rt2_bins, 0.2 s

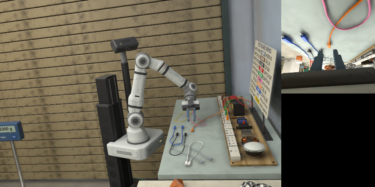R 445 58 879, 24 -66 -71, 94 34 0, 26. Base. Camera 1146 -1566 1534, -53 81 -25, 85 51 -12

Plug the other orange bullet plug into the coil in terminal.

0 128 127 123 127 128 128 195 128 128 128
